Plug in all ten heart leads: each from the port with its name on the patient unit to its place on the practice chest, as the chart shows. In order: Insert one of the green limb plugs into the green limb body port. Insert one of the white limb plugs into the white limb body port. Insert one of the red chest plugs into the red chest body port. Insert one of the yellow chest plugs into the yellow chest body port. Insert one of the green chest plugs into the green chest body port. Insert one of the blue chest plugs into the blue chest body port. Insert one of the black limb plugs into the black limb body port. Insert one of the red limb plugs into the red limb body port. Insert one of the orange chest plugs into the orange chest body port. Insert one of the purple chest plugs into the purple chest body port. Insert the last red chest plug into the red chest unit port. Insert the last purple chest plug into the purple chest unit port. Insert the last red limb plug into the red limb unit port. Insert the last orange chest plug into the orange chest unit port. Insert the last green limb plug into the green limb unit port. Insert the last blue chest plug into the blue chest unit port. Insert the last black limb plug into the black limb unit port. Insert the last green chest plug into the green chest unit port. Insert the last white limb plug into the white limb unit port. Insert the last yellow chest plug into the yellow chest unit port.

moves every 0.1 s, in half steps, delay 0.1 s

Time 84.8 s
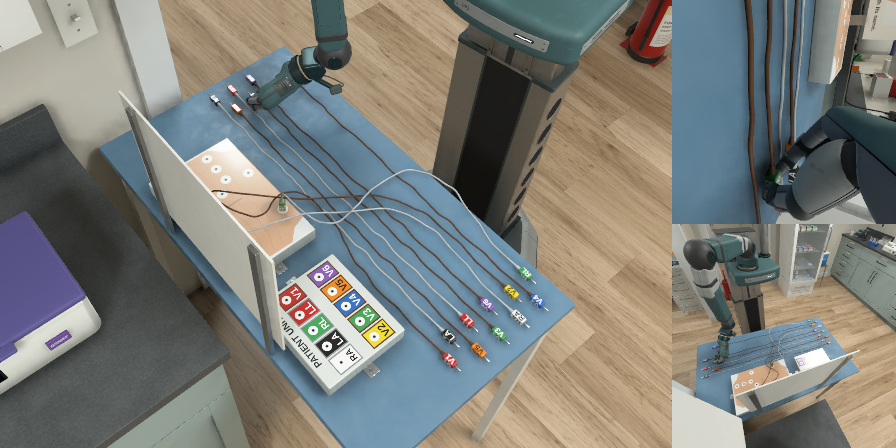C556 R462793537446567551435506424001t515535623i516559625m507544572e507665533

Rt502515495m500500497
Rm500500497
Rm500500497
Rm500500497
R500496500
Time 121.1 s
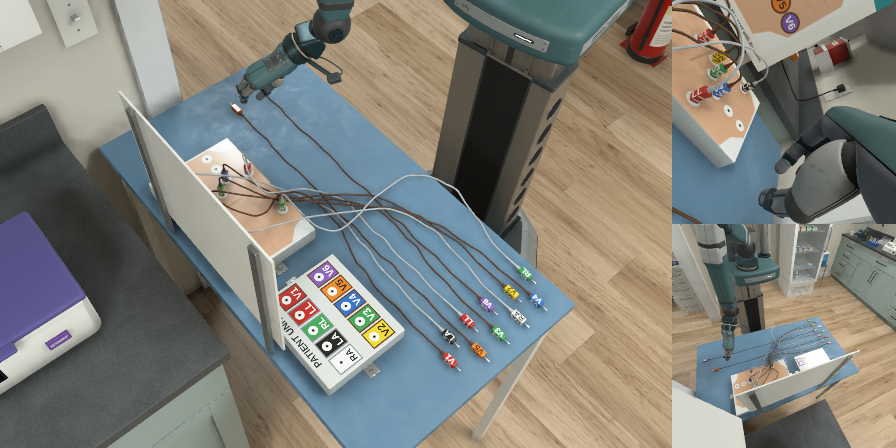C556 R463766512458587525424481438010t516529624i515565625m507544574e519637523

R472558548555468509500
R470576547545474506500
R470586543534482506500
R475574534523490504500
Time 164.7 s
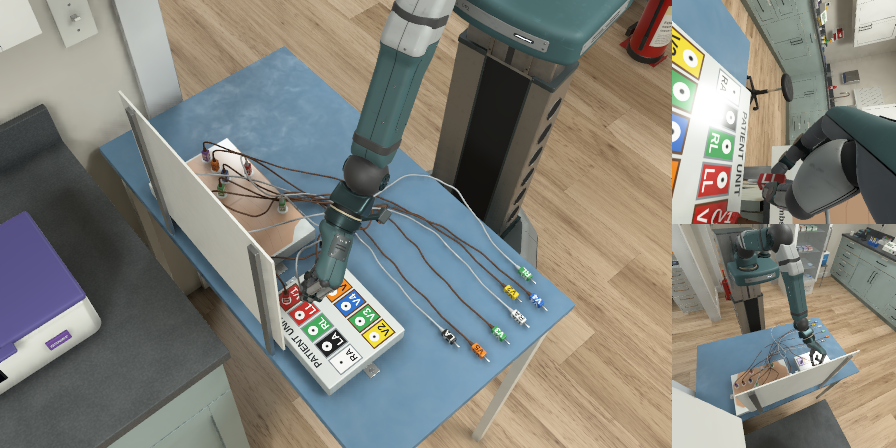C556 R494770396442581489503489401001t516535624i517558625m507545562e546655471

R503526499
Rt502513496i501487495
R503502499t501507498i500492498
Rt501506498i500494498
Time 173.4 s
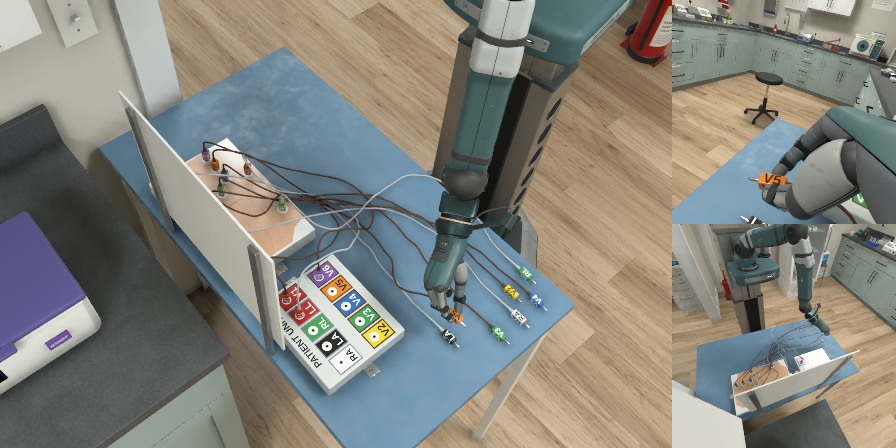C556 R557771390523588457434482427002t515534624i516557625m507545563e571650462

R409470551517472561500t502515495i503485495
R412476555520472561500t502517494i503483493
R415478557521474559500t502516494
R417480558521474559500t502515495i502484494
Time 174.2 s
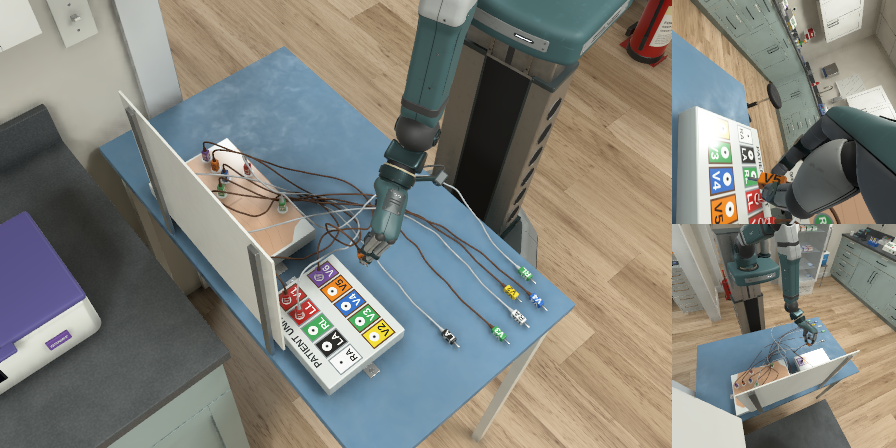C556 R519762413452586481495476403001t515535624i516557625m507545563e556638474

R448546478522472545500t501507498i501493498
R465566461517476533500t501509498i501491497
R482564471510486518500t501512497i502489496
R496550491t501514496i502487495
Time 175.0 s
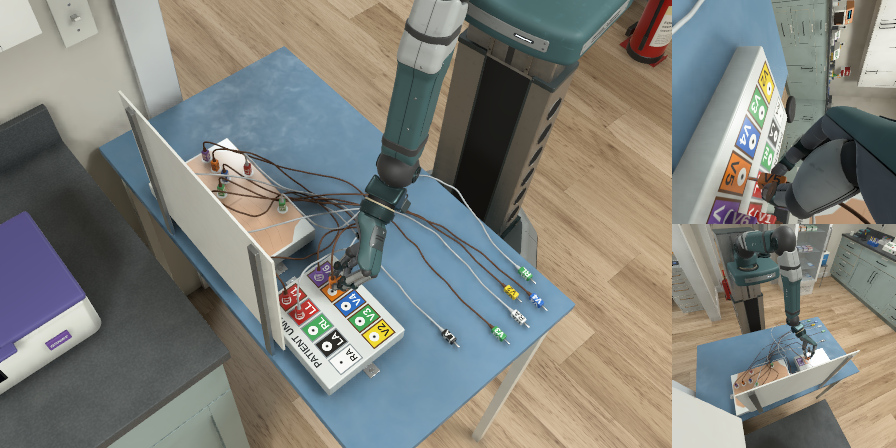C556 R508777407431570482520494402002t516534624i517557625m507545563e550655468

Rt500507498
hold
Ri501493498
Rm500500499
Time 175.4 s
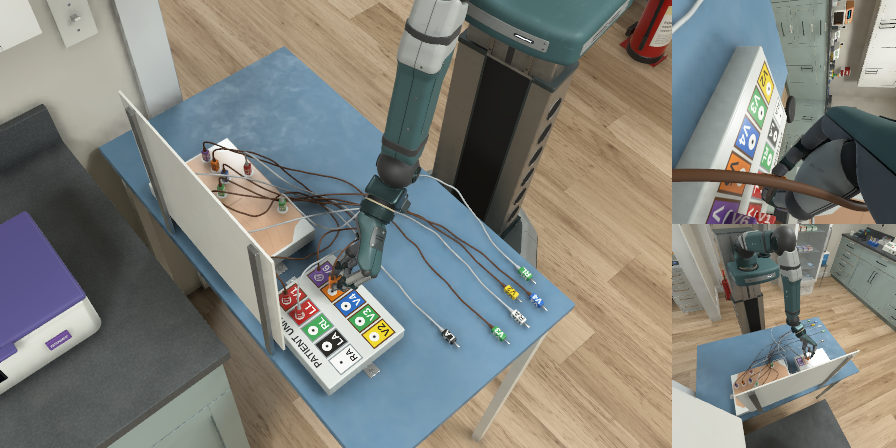C556 R508777407431570482520494402002t515534624i516558625m507545563e550655468

hold
hold
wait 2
R500502500t501508498
R500506500
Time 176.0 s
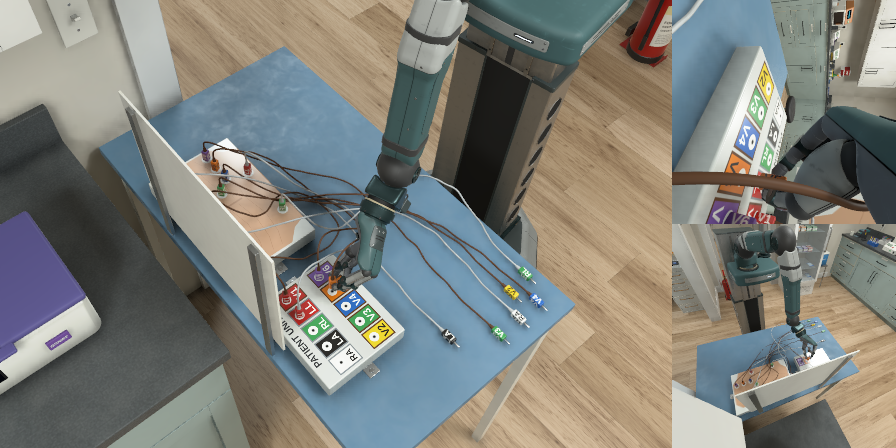C556 R508777407431570482520494402002t515534624i516558625m507545562e550655468

R499508502498500499500
R499510502t501507498
R500510500
R500510500500500500500t502512496i502487495m500500501
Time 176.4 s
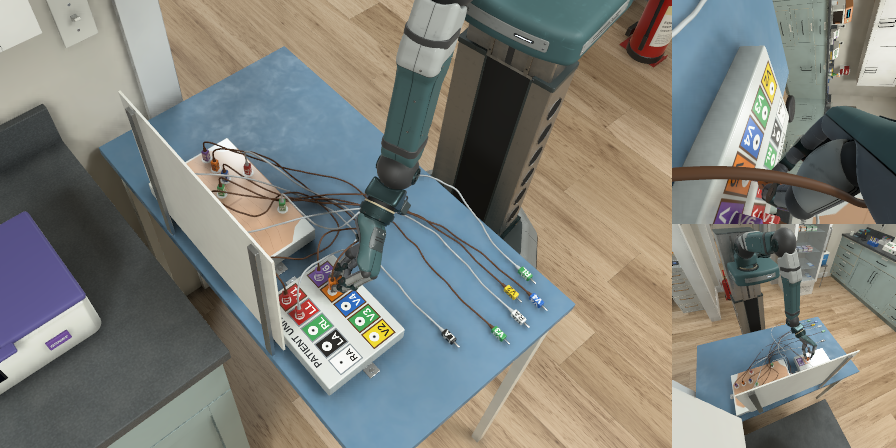C556 R508779407432570482519493402002t515534624i516558626m507545562e549657468

R499510502498500499500t502517494i503483493
R500512504497502501500
R500514504498502499500t503521492i504479491
R500516504498502499500t504526489i505474487
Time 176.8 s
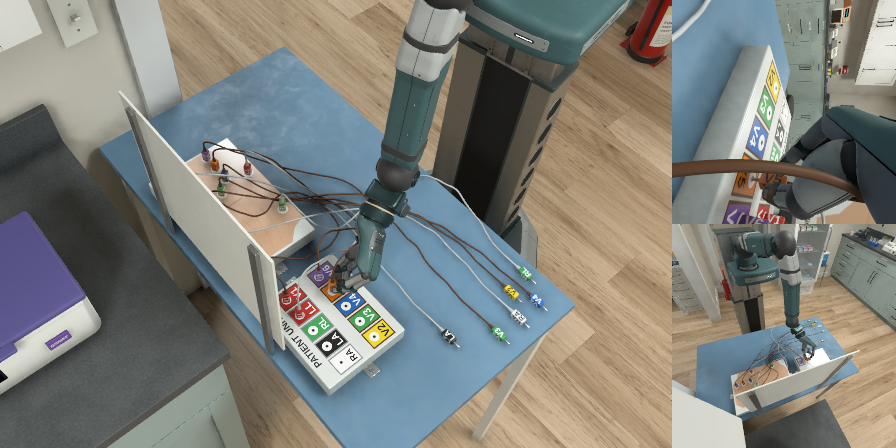C556 R508780408431570481519492402001t515535624i517557625m507545563e549659468

R498514503t504530486i506470484
R498516503t505533483i507467481m500500499
R498520503t506536481i508463478
R500520504
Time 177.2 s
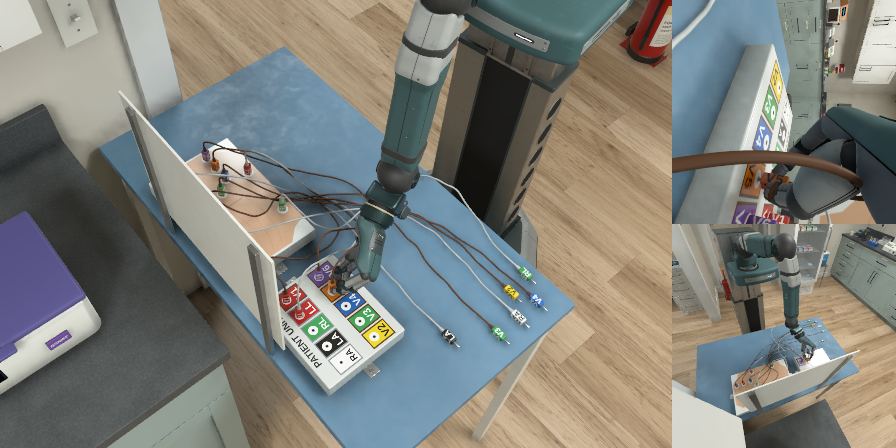C556 R508782408431570480518490402000t514536623i516557625m507545563e549661467

R500518504
R498514503
hold
hold
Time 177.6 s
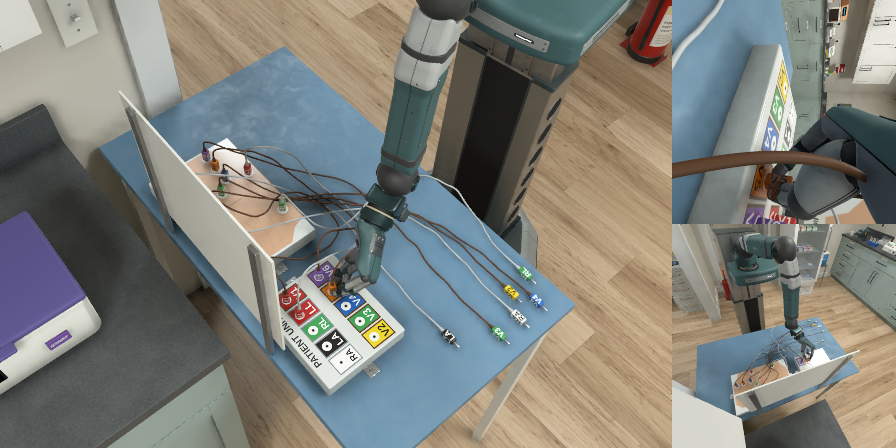C556 R508784408431570480518490402000t511538623i516558625m507545562e548663467

hold
hold
hold
hold
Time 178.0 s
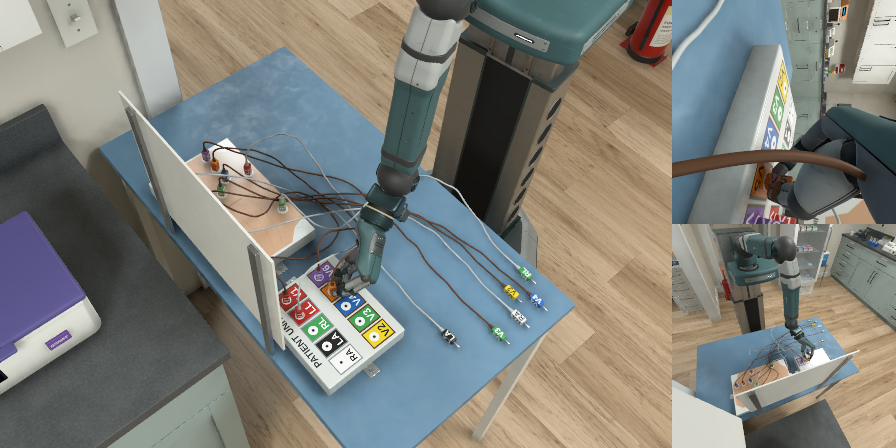C556 R508784408431570480518490402000t511537623i516558625m507545562e548663467

hold
hold
R497504505t505522491i504476489
R497500505t501504499i501496499
R498500503t500498500i500501500
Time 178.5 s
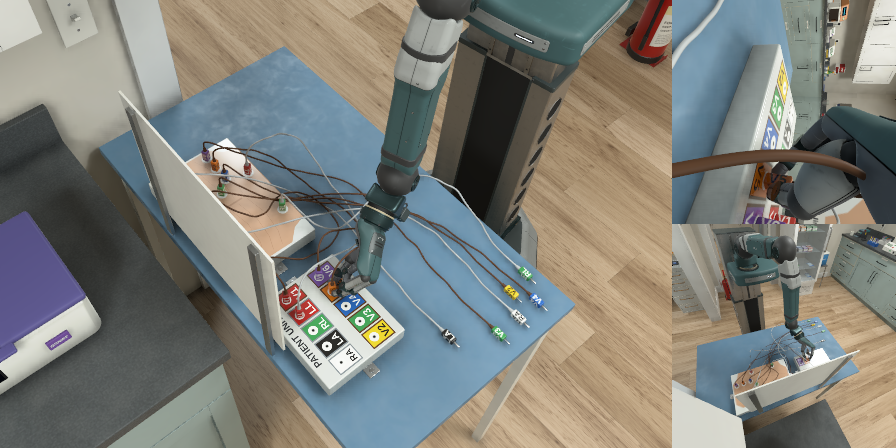C556 R508784408431570480518490402000t512537623i517558626m507545562e548662467

R498500503t500496500i499503500
Rt500494500i499504499m500500502
R501496503t502494501i499503499
R513478505500498500500i499503499m500500505
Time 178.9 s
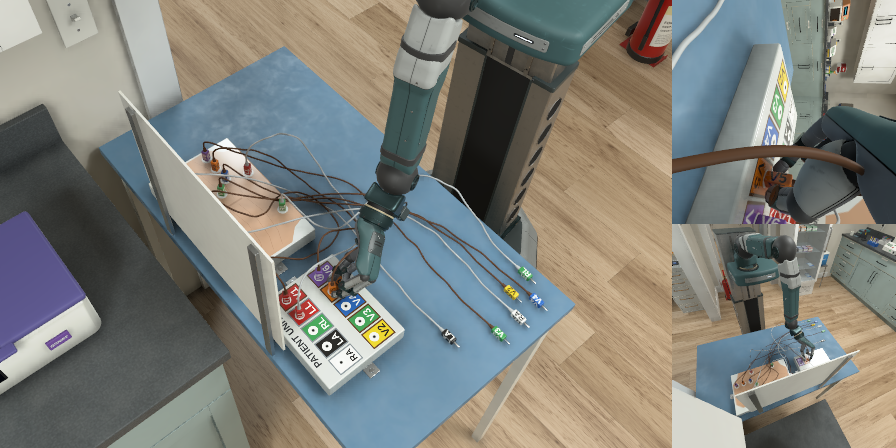C556 R508784409431570481518491402007t512532623i516564625m507545564e548661467

R528454512500496500500t503498501m500497506
R537428529t502499501i499500500m499499508
R543410542499498497500
R560414545493504484500i500499500
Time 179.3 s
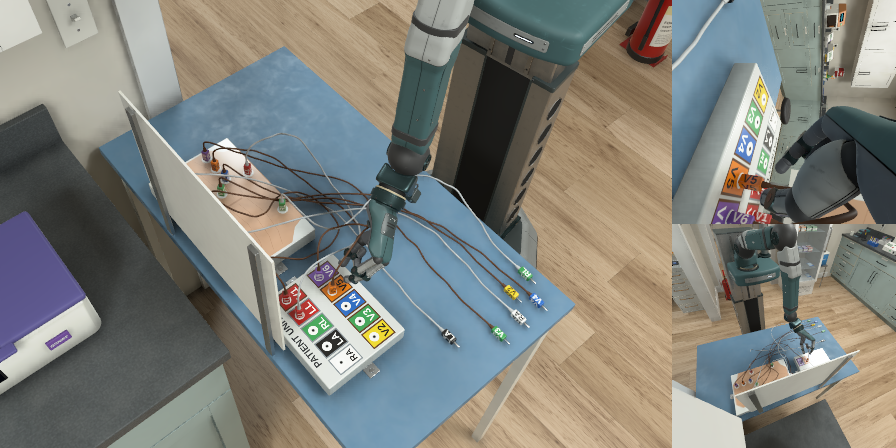C556 R515772413432570479520491402010t515530624i515566625m506543570e551651469

R581428541483512469500t500499500m500500502
R595456528475518455500m500500502
R602482516473522444500
R602500512474524438500
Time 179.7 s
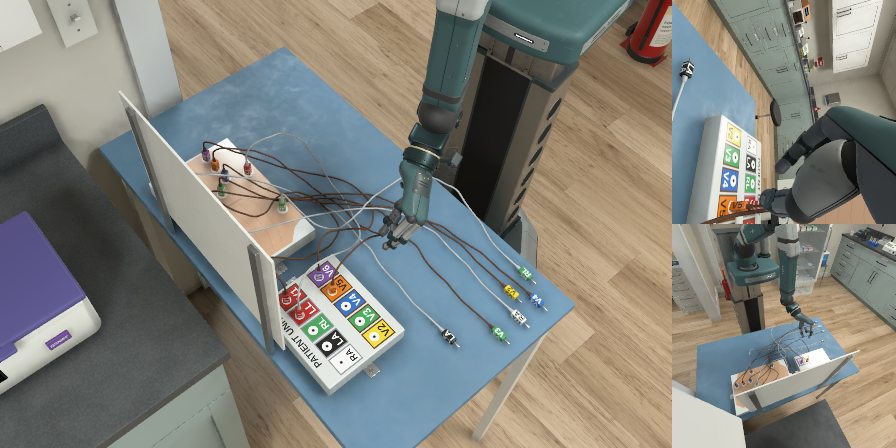C556 R537759420454585473502471404010t515529624i515565625m506543573e562633474

R601510513474524438500
R599514517474522438500
R594514521477522437500
R591516523480522435500
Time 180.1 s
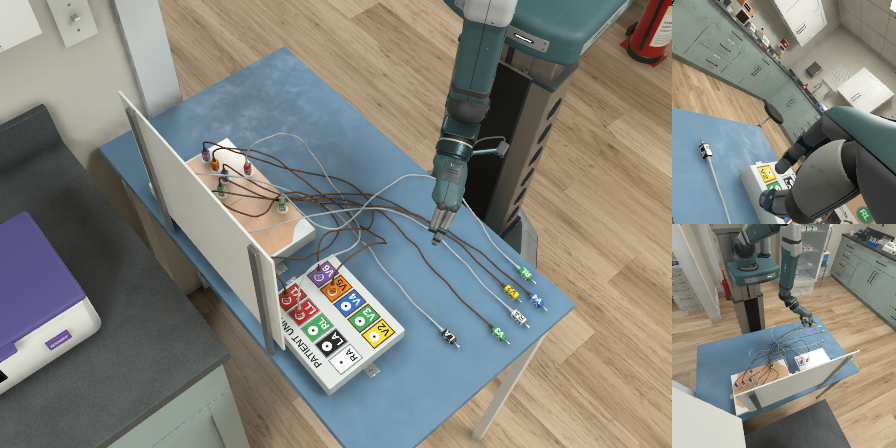C556 R557761423487592462473460412010t515529624i515565625m506543574e567635471

R588518529482522436500
R587522530483522434500
R584530531484522433500
R581544524486520434500
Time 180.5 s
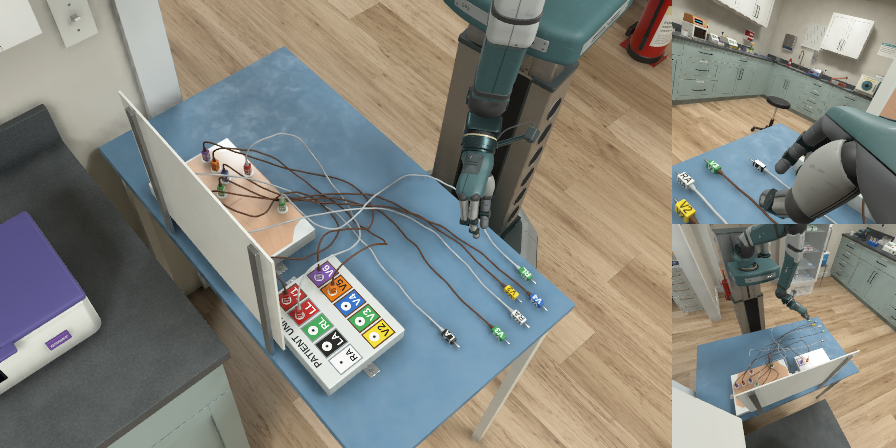C556 R577765429523583450441471425010t515529624i515565625m506543574e575642464

R576558517489518436500
R563578495493514445500
R551592477496510456500
R534580474498506468500
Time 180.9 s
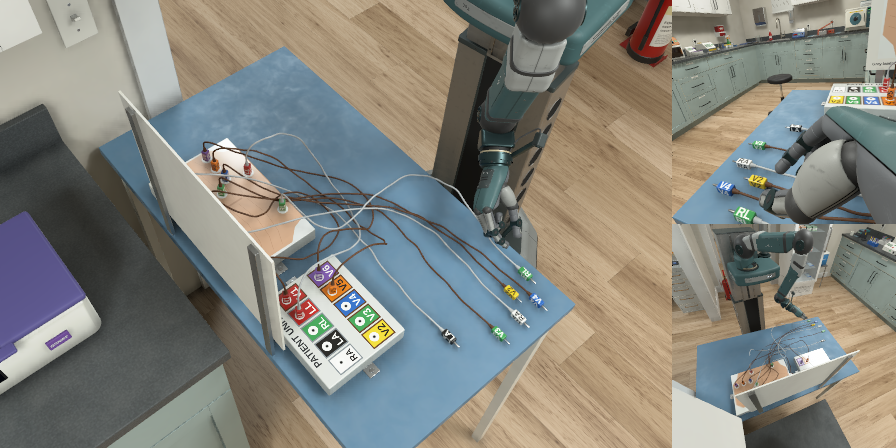C556 R594782429551561439424499435010t515529624i515565625m506543574e586668454

R521556480500504481500
R509528489
R502508497
R499500502500500500500
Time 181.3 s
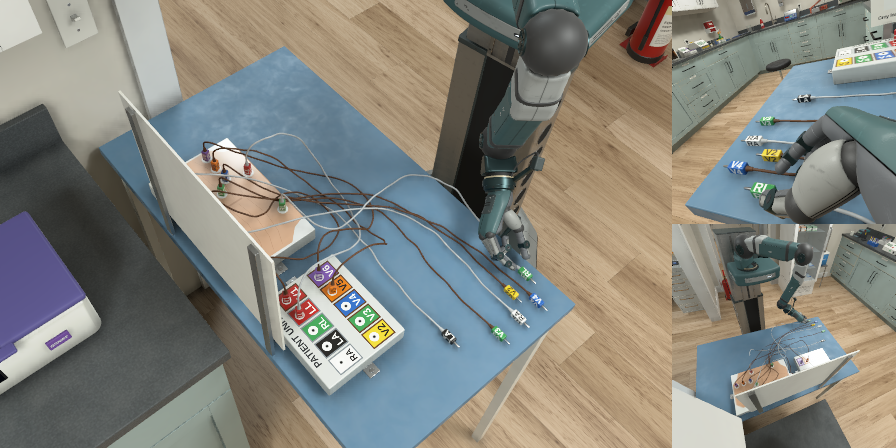C556 R597789426555556438423506436010t515529624i515565625m506543574e589676453

R499500502
hold
R501502498t501501500
R508510491500498500500t501505499i501496499
R512520484500496500500t501500500i500501500
R512520484t500505499i500496499
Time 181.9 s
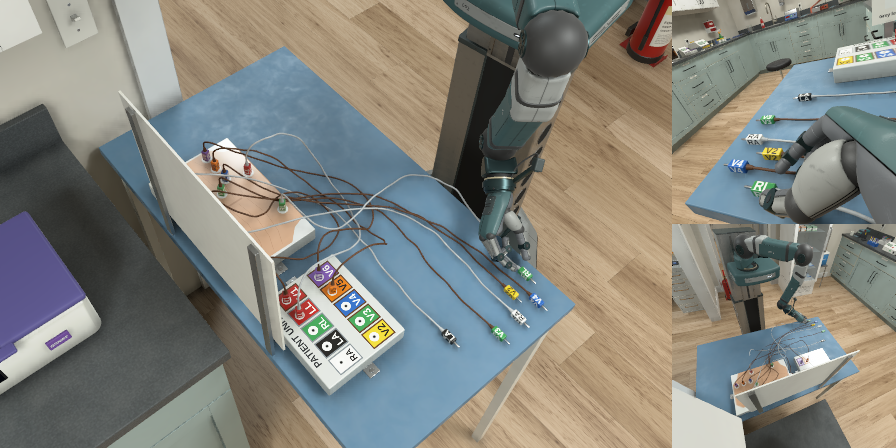C556 R599791425556556439424506435008t515531624i516563625m506543574e590678453

R509516489500498500500t500503501i500498501
R506510494
Rt500503501i500498501
Rt500501500
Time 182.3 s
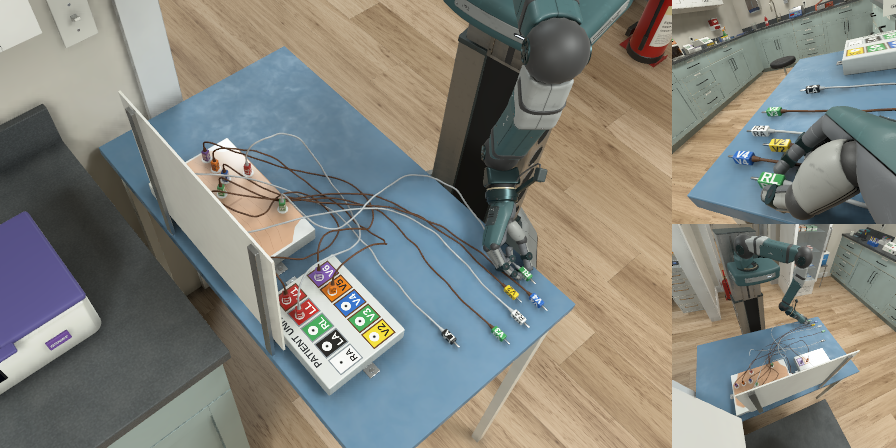C556 R600794423557556439425506434004t515533625i516561625m506543574e591680453

R500502500502500501500t500508498i500492498m500500499
Rt501515495i502486495m500500497
Rt502518493i503483493
Rt502516494i503484494m500500497
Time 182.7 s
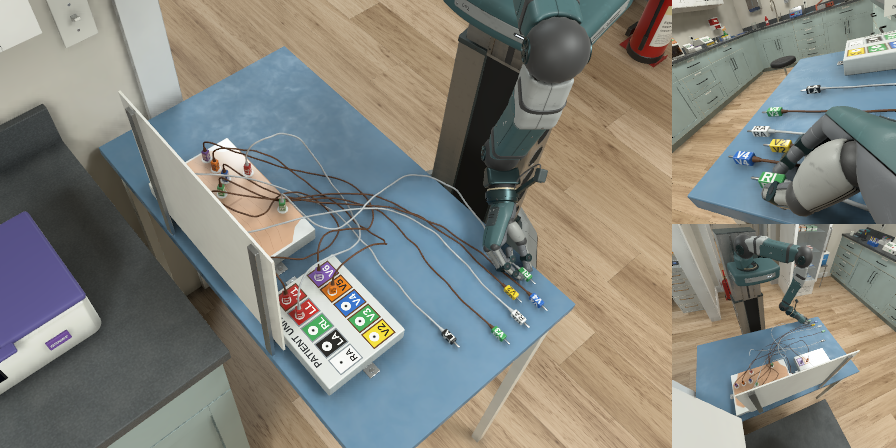C556 R600794423557556440425506434000t515536624i516559625m506543573e591680453

Rt501517494i502484494m500500497
Rt501512496i501488496m500500497
Rt501510497i501490497m500500497
R500498500t501513496i502487496m500500497
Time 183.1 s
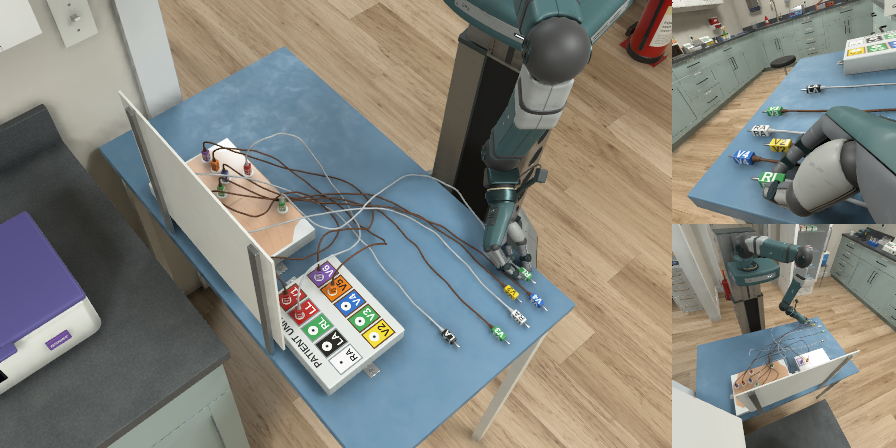C556 R600794423557556440425506434000t515536624i516559625m506543569e591680453

R498478503501498503500t501515495i502485495m500500497
R495452504500496507500t501513496i502487496m500500497
R485426498501494517500t501507498i501493498m500500497
R471410490504492525500m500501498
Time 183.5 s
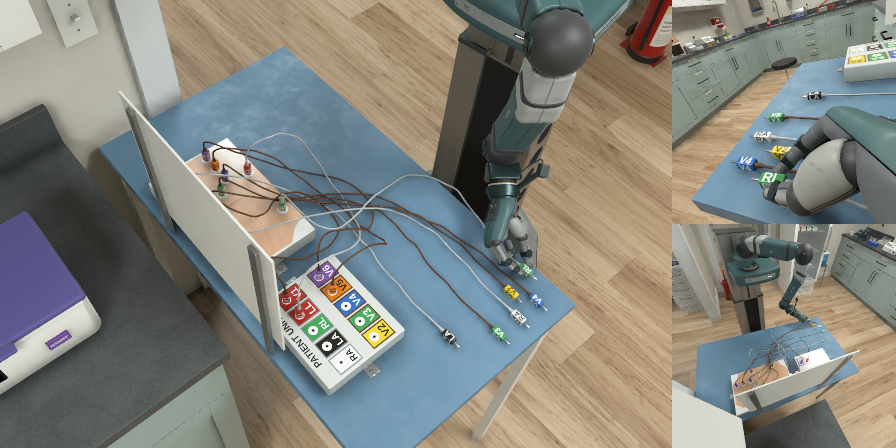C556 R599787424555559441426503433000t515536624i516559626m506544565e590669454

R447418471508490537500t501506498i501494498
R426436452509488547500
R412454441511488548500t501505498i501495498
R405468441514488548500t501505499m500500501
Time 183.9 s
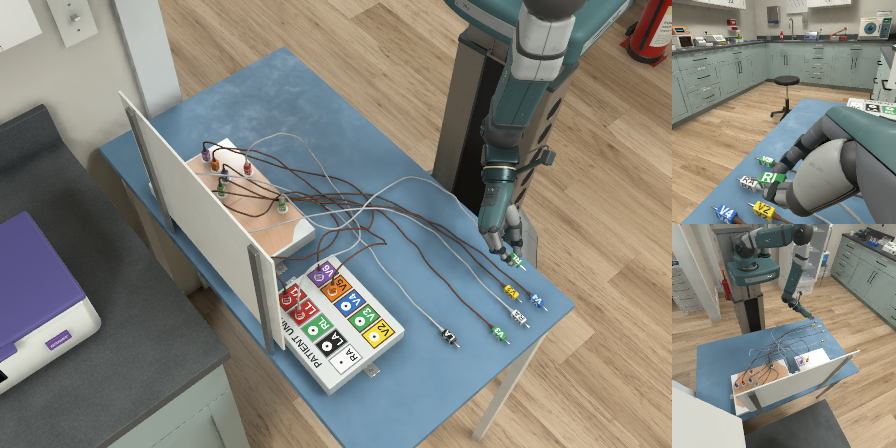C556 R588772418541574447432487428001t515536624i516559626m506545564e583651459

R399472447514488548500t501508498i501492498
R396474452515488546500t501512496i501489496
R393476458518486543500t501515495i502486495m500500499
R391476464519486542500i503485494
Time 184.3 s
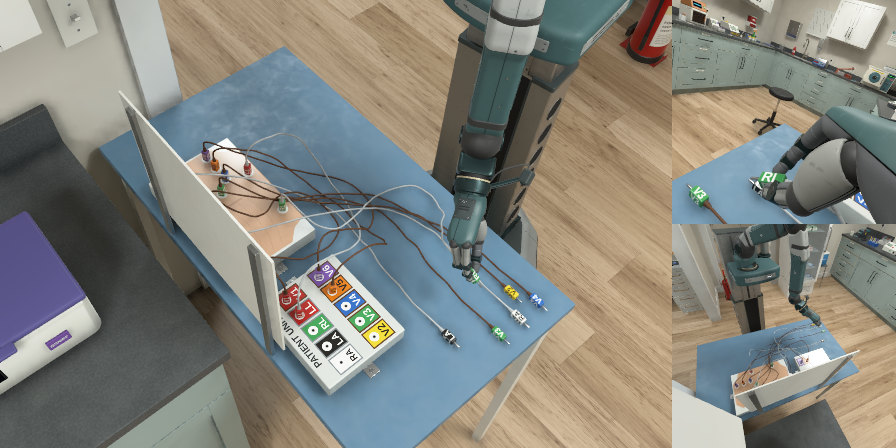C556 R563766405513591461448473419001t515536624i516559625m506544565e571640467

R389478472518486541500t502516495i503484494
R387478475519486539500t502516494
R386480481522486538500t502517494i502484494m500501499
R384482485523484537500t502516494
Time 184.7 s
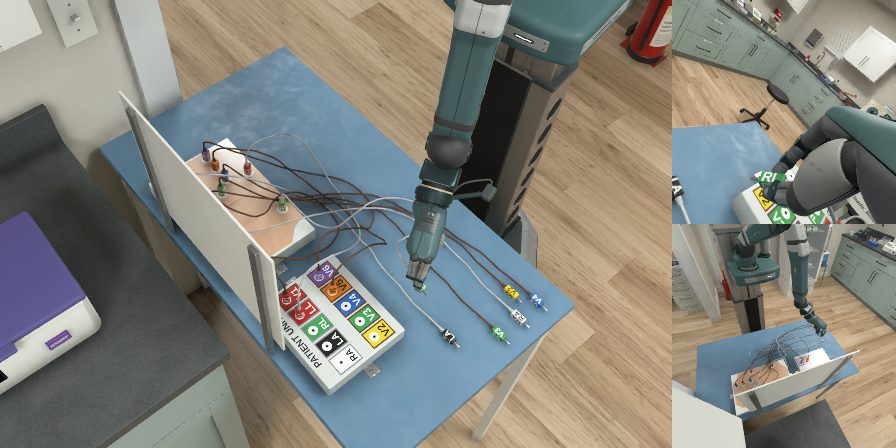C556 R539762399488596475466472410000t515537624i516559625m506545564e562638471

R384484487523484537500
R384492487525480536500
R391508480527474537500t502514495i503485495
R402524470528470540500
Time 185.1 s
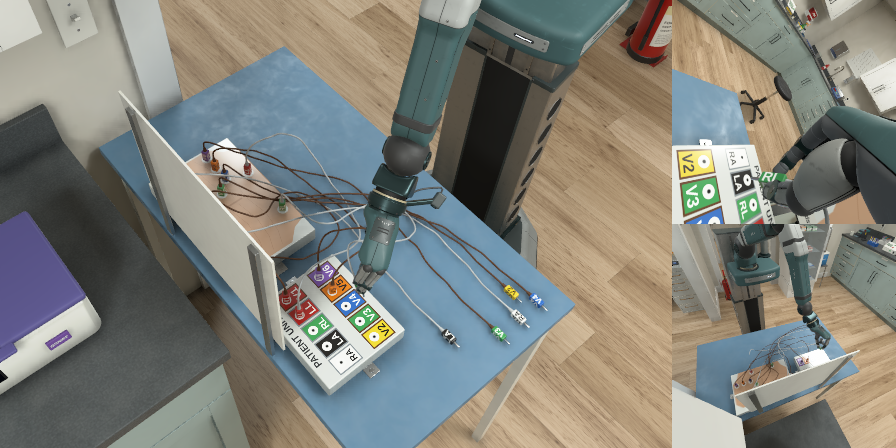C556 R516759396468594488483481403001t515537624i516559625m506546563e556639473

R432554462525468533500
R462576459520472526500
R486570473510482515500t501512496i501487495
R498552492t501511496i501488495
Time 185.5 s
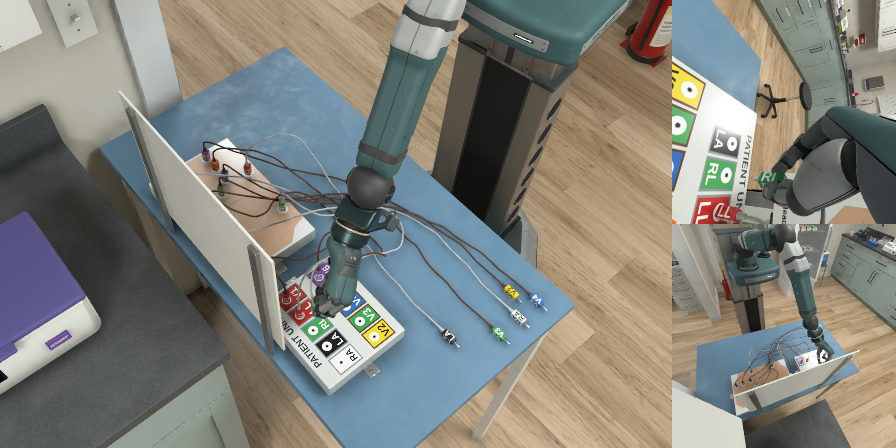C556 R499772388447584495509500400001t516537624i517559626m506546563e549659467

R503528499i501488496
Rt501507498i501492498
Rt501506498i501494498
Rt501507498i501492497
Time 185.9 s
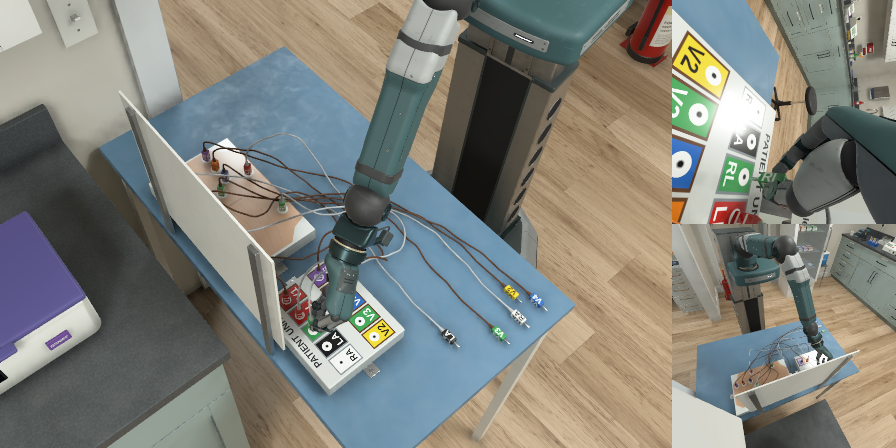C556 R499777387445584494511500401001t516536624i516559625m506546563e549662467

R502500501t501506498i501493497
Rt501507498m500499501
R500500500500500500500
hold
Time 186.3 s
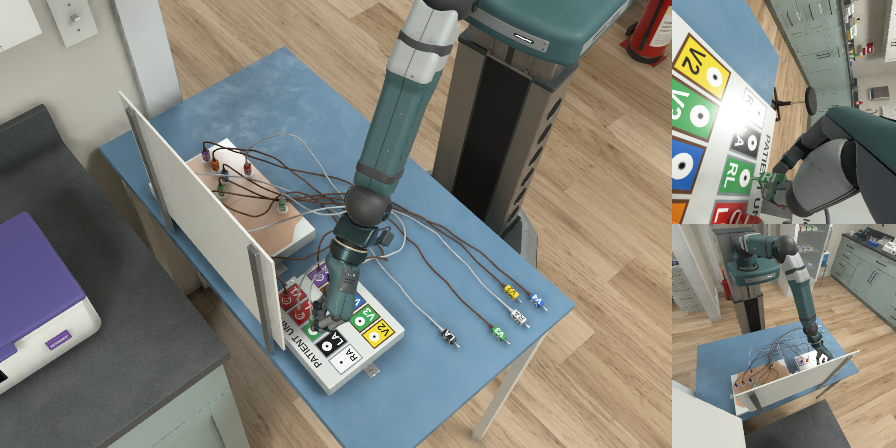C556 R499777387446584494511500401002t516536624i516559625m506545563e549662467

R500502500t501508498i501492498m500500499
R499506502501498503500
R501510503501496503500
R502510501
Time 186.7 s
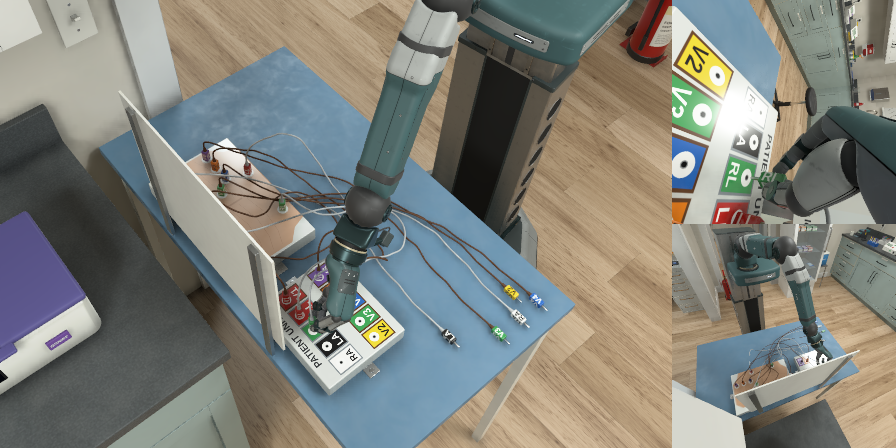C556 R499778388444583494512501401001t516536624i516559625m506545563e549663466

R500510500
R500508500500500500500
R500504500
hold
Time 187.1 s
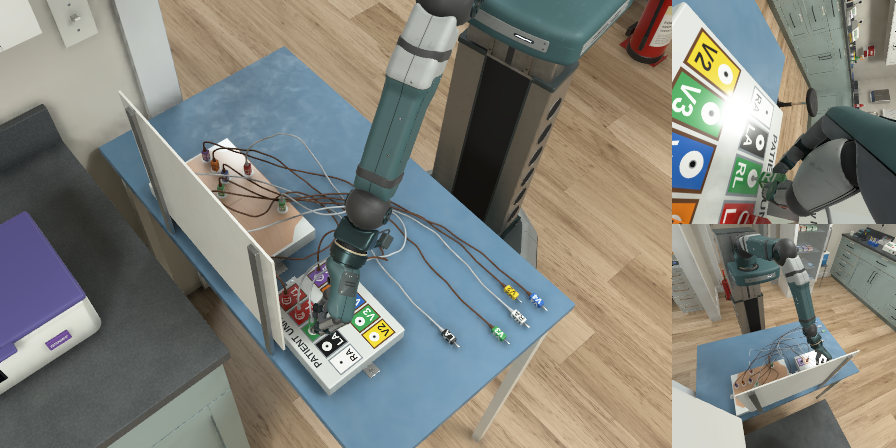C556 R499779387444583494512501401001t516536624i516559625m506545563e549664466

R500502500
hold
hold
R500504500497502501500t501515495i502485495m500500501
R499506502491504499500t502525490i504476489m500500502
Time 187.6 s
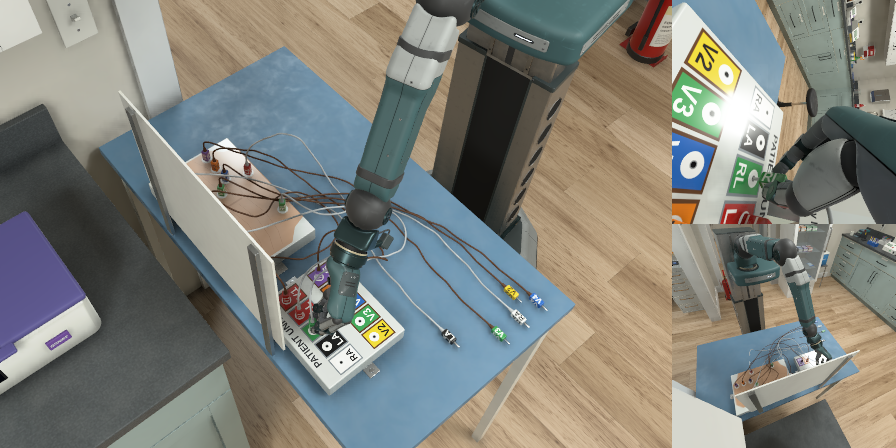C556 R499779387444583494512500401001t516536624i516559625m506545563e549664466

R500508504489506498500t504533484i506468483m500500501
R500512504489506498500t506536481i507465480
R500516504489506498500t506537480i506463478m500500499
R500518504t508536480
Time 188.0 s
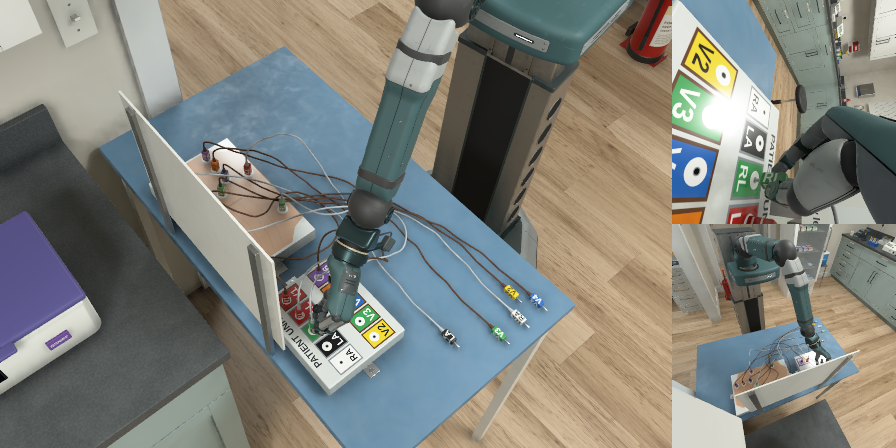C556 R499781388445583489508492401000t514538624i517559625m506545564e549665466

R500516504
R500518504
R498520503
R498522503
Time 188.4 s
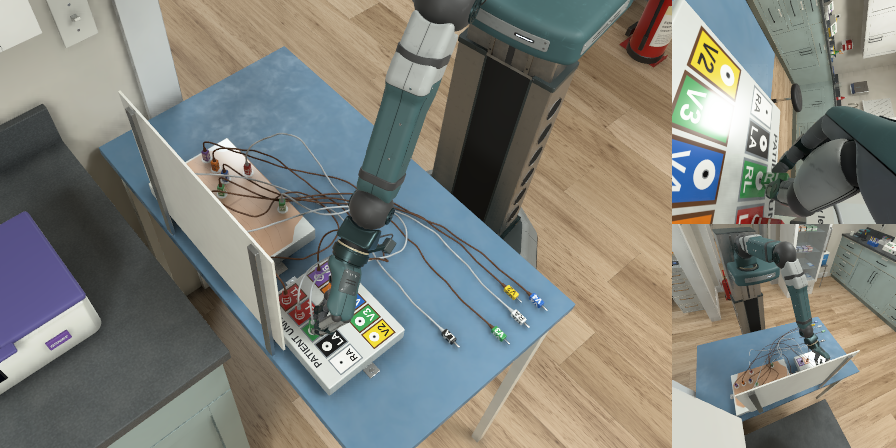C556 R499782388444582488507490401000t513538623i516559625m507545563e548667466

R498522503
hold
hold
R498508503t505521492i504478491
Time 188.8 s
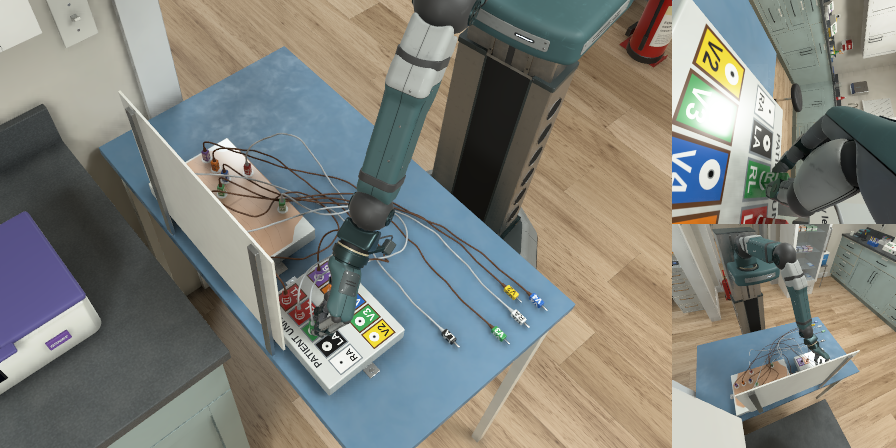C556 R499783388444582488507490401000t513539623i516559625m507545563e548668466

R500500504t500502499i500498499
R498500503t500498500i500502500
R498500503t500496500i500503500
R498498503t501492500i501504500m500500502
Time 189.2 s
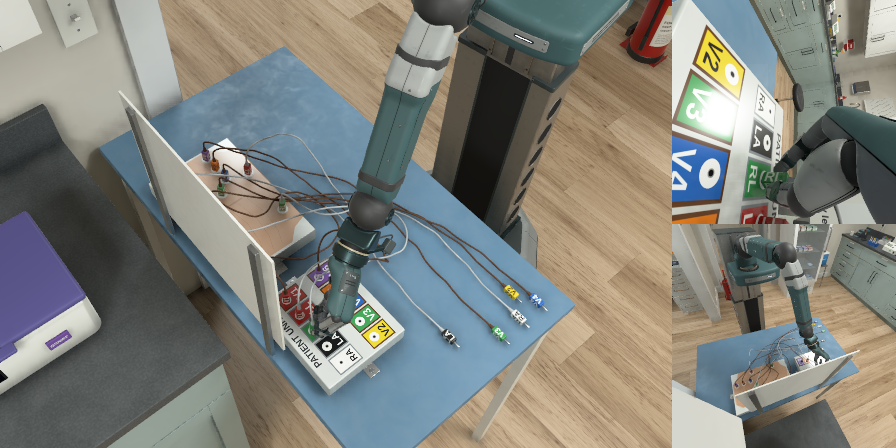C556 R499783388445583489507491401002t513537623i515563626m507545563e548667466

R499494502i500503500m500500504
R510476503500498500500t502495501i500503500m500499504
R521452508m500499507
R529424522500498500500i499499500
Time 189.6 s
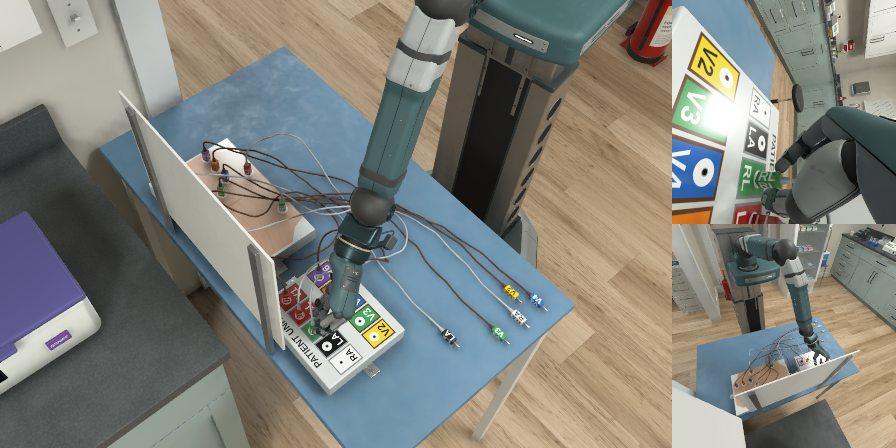C556 R502777389445582488508491401011t514530624i516567626m507544568e550661467

R537406536i500497499m500501504
R555408540496502491500i500497500m500500502
R575420538491508481500t500499500i500499500m500500502
R598450527488514470500
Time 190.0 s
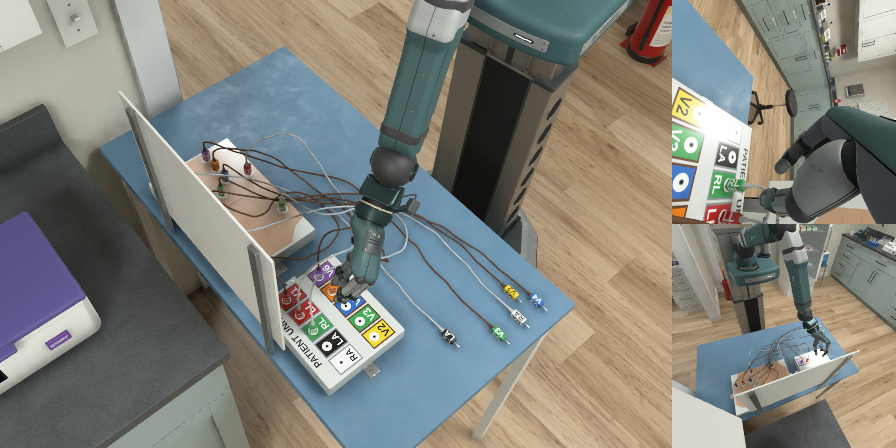C556 R514758397450585486505486401010t515530624i515565626m507544572e556639473

R614480519484518460500m500500502
R622502514480520456500
R624512515481520454500
R622518521483522450500
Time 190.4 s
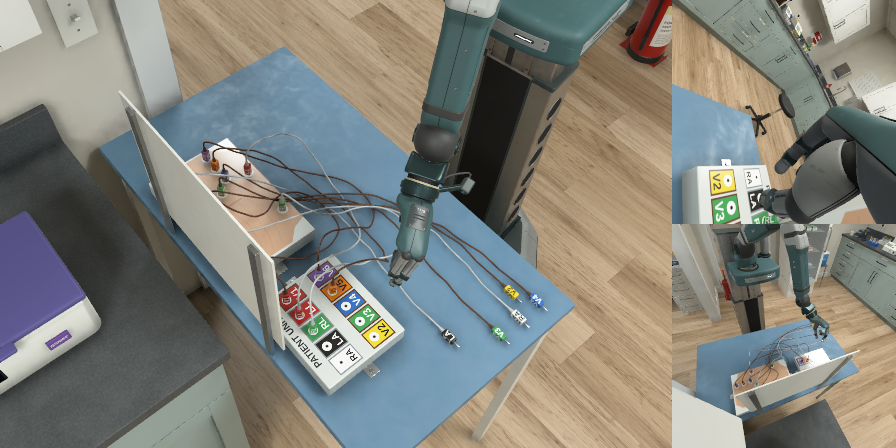C556 R537757400472594479488475404011t515529624i515565626m507543574e564633474

R622518526484522449500
R621520532487522448500
R619522538488522446500
R615526545489524445500
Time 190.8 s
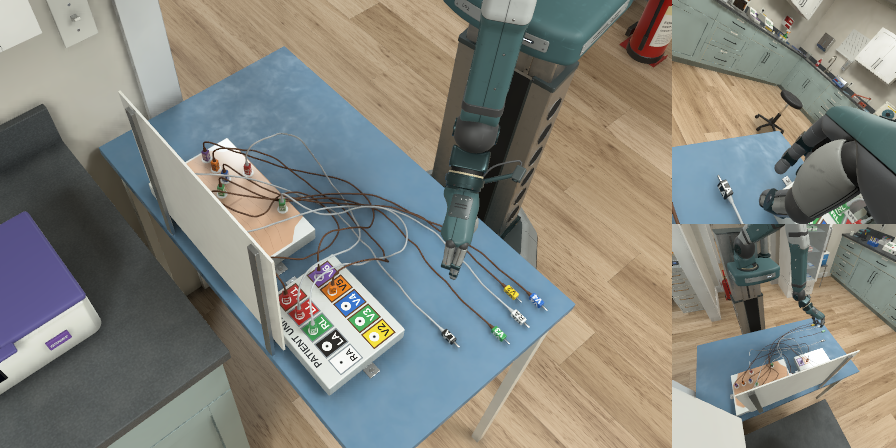C556 R564761407505595471462475411011t515529624i515565626m507543574e573633471

R613532548490524443500
R608548541492524442500
R601568529494522443500
R580584503497518454500
